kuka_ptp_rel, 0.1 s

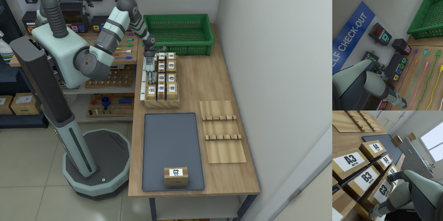R joints 129 -10 16 105 35 -51 131, 398 -198 108, 2 2 -100, -69 -72 -3, 81, tips 13 -10 103, 20 88 105, 5 88 106, -9 34 53. L joints 161 -12 -49 133 -29 -1 1, 399 391 282, 1 0 -100, -88 -47 -1, 81, tips 13 10 103, 18 -89 104, 3 -89 105, -11 -90 102. Torso joints 744. Base. Camera -295 -1037 1098, 44 47 -77, 72 -69 0

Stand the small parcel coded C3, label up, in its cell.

R: PTP_REL {A1 0.84, A2 0.01, A3 0.11, A4 0.23, A5 0.12, A6 -0.57, A7 -0.25}
